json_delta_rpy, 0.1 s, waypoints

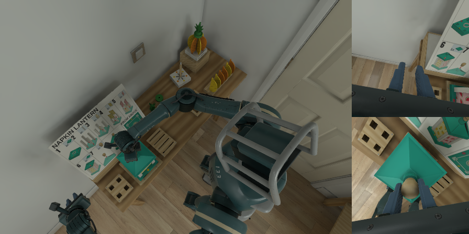R 483 107 237, 0 0 -100, 62 -78 0, 30. L 610 392 257, 65 -18 -74, -27 -96 -1, 22. Base. Camera 205 239 1247, 17 -35 -92, -90 -44 1

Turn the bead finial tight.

{"right": {"position": {"x": 0.4, "y": 0.0, "z": -0.7}, "rotation": {"roll": 0.2, "pitch": -0.2, "yaw": -16.1}, "grip": 0.20}, "left": {"position": {"x": -0.3, "y": -0.8, "z": -0.1}}, "base": {"forward": -0.5, "left": 0.1, "turn_left": 0.0}}
